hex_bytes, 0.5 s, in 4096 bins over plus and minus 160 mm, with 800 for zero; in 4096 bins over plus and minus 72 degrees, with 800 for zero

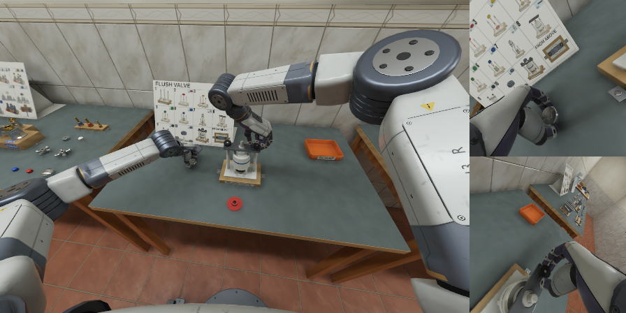R 79 365 428, 0 100 0, 100 0 1, 19, tips 16 31 124, 24 66 125, 5 63 125, -9 40 59, -21 40 54. L -198 527 497, 0 100 0, -13 0 -99, 34, tips 15 -21 124, 23 -71 125, 5 -69 125, -10 -42 56, -22 -42 51. Base. Head 3 45. Camera 542, 0 70 71, 100 0 0

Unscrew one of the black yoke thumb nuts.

8057FA7FB7FA7FF15CF5D8018387E17FC7D67F47FF7E47F77FB8107E17FC80C7F57FC80C64E8028028689BB7FF8008028017F28018077DF80380280F84480281382D800800800800800
